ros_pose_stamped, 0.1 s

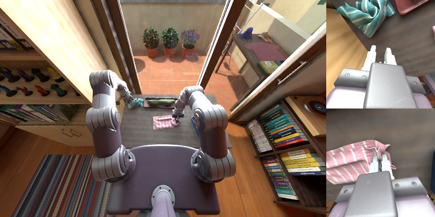R 457 -119 20, -1 2 -100, 2 -100 -2, 11. L 547 282 140, 9 0 -100, -64 -77 -6, 26. Base. Head 0 57. Camera 14 1 894, 54 0 -84, 0 -100 0
right_pose: {position: {x: 0.4573, y: -0.1191, z: 0.0201}, orientation: {x: -1.000, y: -0.010, z: 0.006, w: 0.008}}
right_gripper: {position: 0.0110}
left_pose: {position: {x: 0.5467, y: 0.2818, z: 0.1402}, orientation: {x: -0.940, y: 0.339, z: -0.042, w: 0.018}}
left_gripper: {position: 0.0259}
base: {forward: 0.0000, left: 0.0000, turn_left: 0.000}
head: {pan: 0.000, tilt: 1.001}

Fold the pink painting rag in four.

right_pose: {position: {x: 0.4572, y: -0.1186, z: 0.0302}, orientation: {x: -1.000, y: -0.012, z: 0.005, w: 0.005}}
right_gripper: {position: 0.0076}
left_pose: {position: {x: 0.5465, y: 0.2818, z: 0.1402}, orientation: {x: -0.940, y: 0.339, z: -0.042, w: 0.018}}
base: {forward: 0.0000, left: -0.0001, turn_left: 0.000}
head: {pan: -0.002, tilt: 1.001}
